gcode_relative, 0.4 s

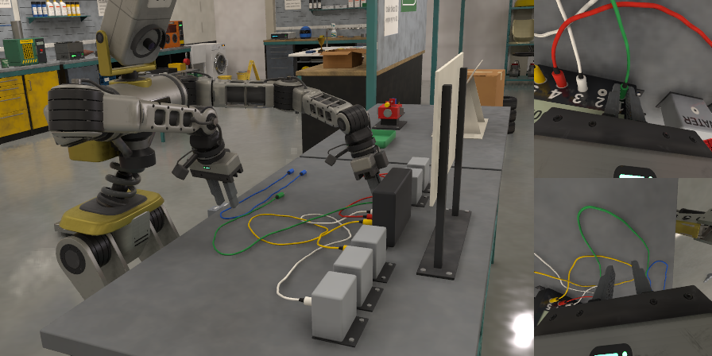R 334 -76 96, 5 34 -94, -99 16 0, 30. L 631 162 49, 34 0 -94, 0 100 0, 12. Base. Camera 916 -1090 491, -41 87 -29, 91 41 -4

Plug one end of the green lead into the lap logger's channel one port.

T2 G91 G1 X-1.1 Y-0.3 Z-0.1 A-0.1 B0.1 C-0.2 S0.2
M100 (base) 0.4 0.1 0.0
